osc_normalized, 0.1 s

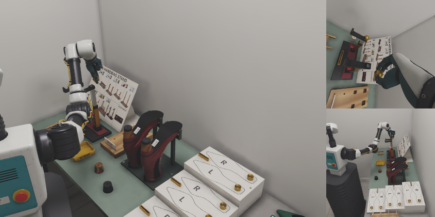R 634 -418 359, -8 -23 -97, 99 -11 -5, 18, tips 15 30 124, 24 63 125, 6 64 125, -10 43 56, -22 42 51. Base. Camera -857 -166 1076, 79 -33 -52, -39 -92 0

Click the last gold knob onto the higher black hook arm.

[0.017, 0.024, 0.011, 0.014, -0.012, -0.014, 0.92, 0.000, 0.000, 0.000, 0.000, 0.000, 0.000, 0.000, 0.000, 0.000, 0.000, 0.000, 0.000, 0.000, 0.000, 0.000, 0.000, 0.000, 0.000]
